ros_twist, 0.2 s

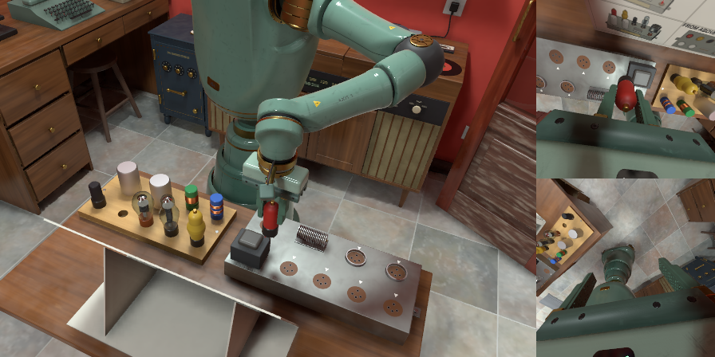R 397 -185 465, 0 0 -100, 0 -100 0, 110. L 358 500 175, 0 0 -100, 42 -91 0, 31. Base. Camera 761 914 768, -51 -55 -66, -76 65 6

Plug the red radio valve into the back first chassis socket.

right_twist: {linear: {x: 0.000, y: 0.000, z: 0.000}, angular: {x: 0.00, y: 0.00, z: 0.00}}
right_gripper: {position: 0.110}
left_twist: {linear: {x: -0.103, y: 0.204, z: -0.027}, angular: {x: 0.01, y: -0.02, z: -0.31}}
left_gripper: {position: 0.023}
cmd_vel: {linear: {x: 0.000, y: 0.000}, angular: {z: 0.00}}
